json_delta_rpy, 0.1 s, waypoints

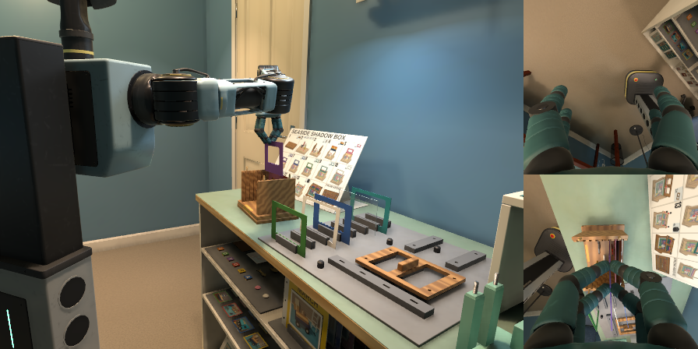R 580 -265 1070, -4 -5 -100, 66 -75 1, 0, tips 19 -8 130, 19 5 131, -19 6 131, -19 -7 130. L 386 422 1132, 0 0 -100, 0 -100 0, 112, tips 19 66 131, 19 -66 131, -19 -66 131, -19 66 131. Base. Camera -534 -638 1203, 92 33 -21, 34 -94 2

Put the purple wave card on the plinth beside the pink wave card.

{"right": {"position": {"x": 2.1, "y": 2.3, "z": -7.2}, "rotation": {"roll": 0.2, "pitch": -0.4, "yaw": 0.1}, "thumb": {"thumb_x": 0.0, "thumb_y": 7.2, "thumb_z": -3.2}, "index": {"index_x": 0.0, "index_y": -11.8, "index_z": -5.7}, "middle": {"middle_x": 0.0, "middle_y": -10.1, "middle_z": -4.4}, "ring": {"ring_x": 0.0, "ring_y": 11.0, "ring_z": -5.2}}, "left": {"position": {"x": -0.4, "y": -0.6, "z": 0.4}, "rotation": {"roll": 0.0, "pitch": -0.1, "yaw": 0.0}}, "base": {"forward": 0.1, "left": -0.5, "turn_left": 0.0}}
